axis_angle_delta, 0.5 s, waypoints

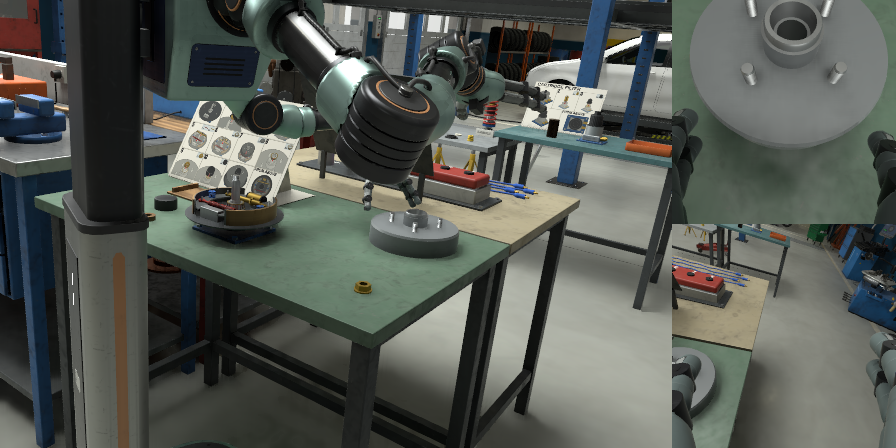R 543 -270 364, 88 30 -36, 41 -86 30, 126, tips 0 -75 146, 12 74 147, -12 74 147. L 600 92 70, 0 -58 -82, -100 0 0, 126, tips 0 76 145, 12 -74 147, -12 -73 146. Base. Camera -331 -1089 490, 52 80 -31, 85 -52 8

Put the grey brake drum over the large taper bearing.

right position: 0.9 -0.3 -7.8; rotation: -0.11 0.99 0.06 19.4; thumb: 0.0 0.0 0.0; index: 0.0 0.0 0.0; middle: 0.0 0.0 0.0
left position: 0.0 0.0 0.0; thumb: 0.0 0.0 0.0; index: 0.0 0.0 0.1; middle: 0.0 0.0 0.1
base: 0.0 0.0 0.0
